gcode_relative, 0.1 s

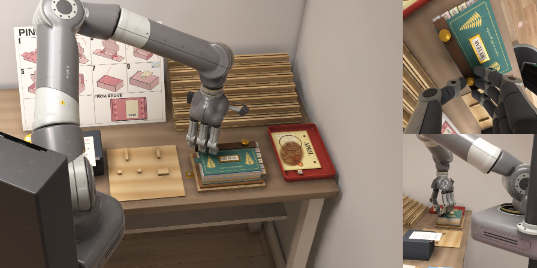R 549 -134 86, 0 0 -100, -100 -7 0, 17, tips 0 -19 175, 30 17 177, 0 21 178, -30 15 177. Base. Camera -728 -589 1363, 69 26 -68, 40 -91 6

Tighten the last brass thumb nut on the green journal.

G91 G1 X0.2 Y-0.4 Z5.9 A0.0 B-0.1 C8.9 S25.4
M100 (thumb) 0.0 -1.8 0.0
M100 (index) 0.0 1.2 0.0
M100 (middle) 0.0 1.2 -0.4
M100 (ring) 0.0 2.2 0.0
